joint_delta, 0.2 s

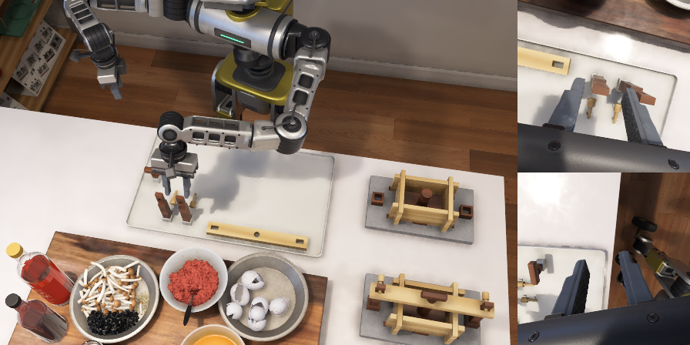R joints 107 66 -86 121 -74 103 -65, 351 -260 223, 0 0 -100, -84 -54 0, 34. L joints 90 16 -79 81 -111 97 78, 549 58 184, 33 10 -94, 28 -96 0, 42. Torso joints 481. Base. Camera 1036 612 1432, -44 -27 -86, -46 89 -4

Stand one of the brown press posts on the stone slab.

R500499500499500500500500 L488503494503492489502500 B500500500
